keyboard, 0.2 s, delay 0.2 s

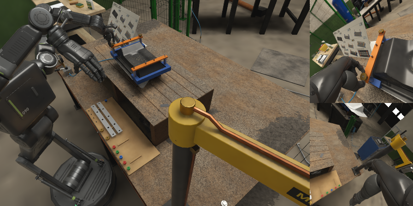R -273 451 595, 0 100 0, 94 0 -33, 96, tips 15 -12 123, 21 106 124, 4 106 125, -13 107 122, -28 104 102. L -338 694 1243, 1 100 1, -15 1 -99, 8, tips 8 -31 125, 23 -64 126, 7 -44 75, -10 -41 67, -21 -40 60. Base. Camera 1090, -4 73 69, 100 5 0

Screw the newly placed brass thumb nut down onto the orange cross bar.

L> x7 thumb -4 6 1 index 5 -6 2
